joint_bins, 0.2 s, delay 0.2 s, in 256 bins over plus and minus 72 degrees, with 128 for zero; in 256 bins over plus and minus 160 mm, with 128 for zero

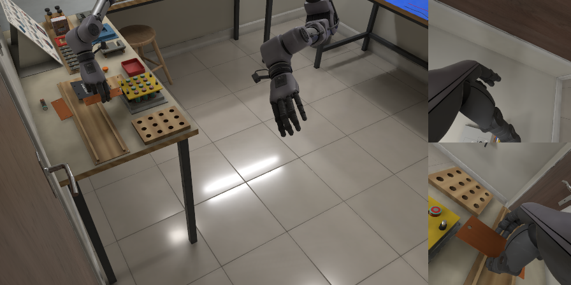R joints -24 41 100 72 -49 -59, 312 -398 899, 2 0 -100, 65 76 1, 45, tips 15 16 124, 23 76 125, 5 76 125, -12 42 56, -28 40 51. L joints -10 20 122 159 57 -169, 480 332 1079, 34 53 -78, -92 2 -39, 96, tips 15 12 123, 26 -105 124, 5 -106 125, -16 -106 122, -40 -102 103. Torso joints 659. Base. Camera 1303 416 1778, -68 -25 -69, -33 94 -2

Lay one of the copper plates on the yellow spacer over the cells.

111 131 137 124 141 131 82 128 128 128 128 128 128 128 128 128 128 128 128 128 128 128 128 128 128 128 128 128 255 128 128 128 128 128 128 128 128 128 128 128 128 128 128 128 128 128 128 128
